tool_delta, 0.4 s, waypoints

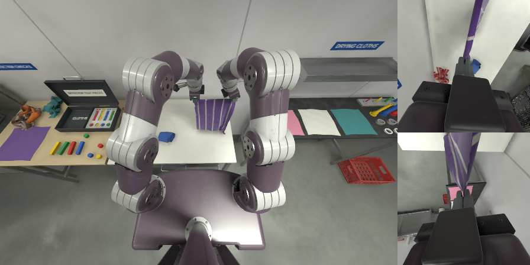R 194 541 522, 37 90 21, -28 -11 95, 6. L -19 547 523, 0 97 23, 0 23 -97, 2. Base. Head 0 60. Camera 1762, 0 87 50, 100 0 0

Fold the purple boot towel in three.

R473547471488497505494 L500446469511500500501 B500500500
